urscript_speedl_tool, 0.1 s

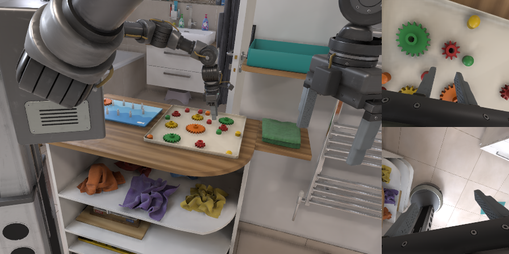R 233 205 400, 0 100 0, 28 0 -96, 110. L 150 550 1230, 18 98 -5, -22 -1 -97, 38. Base. Camera 619, 3 45 89, 100 -6 0

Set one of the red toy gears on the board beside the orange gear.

speedl(in_tool([0.000, 0.000, 0.000, 0.00, 0.00, 0.00]), a=5) # right
rq_move(0) # right
speedl(in_tool([0.093, 0.007, 0.069, 0.01, 0.08, 0.09]), a=5) # left
rq_move(168) # left
set_base([0.000, 0.000, 0.00])
